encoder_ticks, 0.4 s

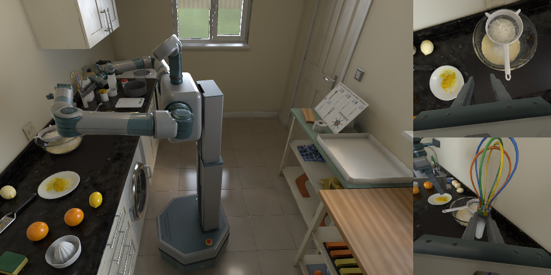R joints 38 89 -39 108 -58 30 -37, 628 -458 273, 72 53 -44, 59 -81 0, 24. L joints 98 3 -93 82 -95 81 62, 662 -121 206, 25 -8 -97, -30 -95 0, 48. Torso joints 795. Base. Camera 181 1103 950, -20 -79 -58, -97 24 2
2478,3063,1607,3279,1382,2393,1626,24,3168,2081,990,2981,969,2971,2759,48,795,0,0,2048

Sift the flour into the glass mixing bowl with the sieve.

2478,3064,1607,3281,1380,2392,1628,14,3168,2082,990,2984,968,2970,2760,48,795,14,-14,2006
